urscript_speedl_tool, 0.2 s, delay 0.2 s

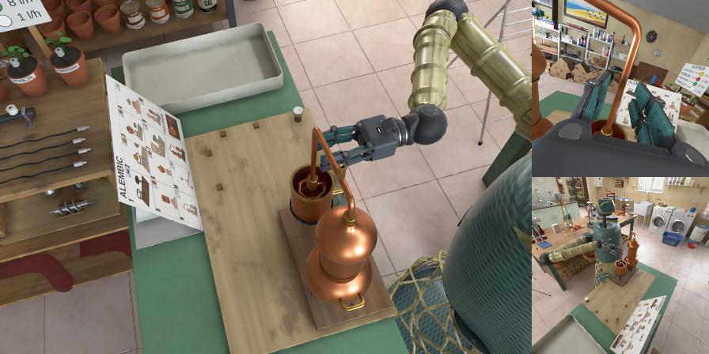R 75 766 532, -96 0 -27, -27 0 96, 42. Camera 1903, -5 85 53, 100 6 0

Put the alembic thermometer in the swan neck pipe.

speedl(in_tool([0.069, 0.156, -0.019, 0.00, -0.03, 0.00]), a=5)
rq_move(159)
